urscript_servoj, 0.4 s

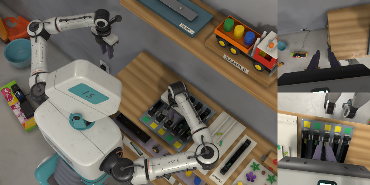R joints 98 40 -93 108 97 -90 -115, 431 -157 52, 0 0 -100, -4 100 0, 16. L joints 101 56 -82 104 100 -105 -129, 438 281 132, 0 0 -100, 3 -100 0, 35. Torso joints 247. Base. Camera -254 -656 1734, 35 37 -86, 70 -71 -2
servoj([1.7141, 0.7037, -1.6232, 1.8775, 1.6905, -1.5758, -2.0057]) # right
rq_move(223) # right
servoj([1.7574, 0.9834, -1.4283, 1.8117, 1.7499, -1.8296, -2.2498]) # left
rq_move(186) # left
set_torso([0.247])
set_base([0.000, 0.000, 0.0000])

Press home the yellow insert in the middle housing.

servoj([1.7005, 0.7153, -1.6610, 1.8720, 1.6659, -1.5362, -2.0261]) # right
servoj([1.7566, 0.9842, -1.4285, 1.8126, 1.7493, -1.8286, -2.2497]) # left
